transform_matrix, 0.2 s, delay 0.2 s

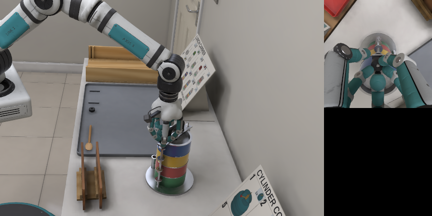R 510 -423 234, 0 0 -100, 51 86 0, 31, tips 0 -35 146, 15 -6 146, 10 12 146, 12 -17 93, -16 -4 146. Base. Camera -69 -1286 997, 46 71 -53, 87 -49 9
matrix: -0.858 0.513 0.001 0.510 0.513 0.858 -0.003 -0.423 -0.003 -0.002 -1.000 0.234; gripper: 0.031; thumb: 0.000 -0.035 0.146; index: 0.015 -0.006 0.146; middle: 0.010 0.012 0.146; ring: 0.012 -0.017 0.093; little: -0.016 -0.004 0.146
base: 0.000 0.000 0.000

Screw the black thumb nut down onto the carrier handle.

matrix: -0.354 0.935 0.000 0.511 0.935 0.354 0.002 -0.423 0.002 0.000 -1.000 0.234; gripper: 0.032; index: 0.015 -0.002 0.147; middle: 0.008 0.015 0.146; little: -0.015 -0.009 0.147
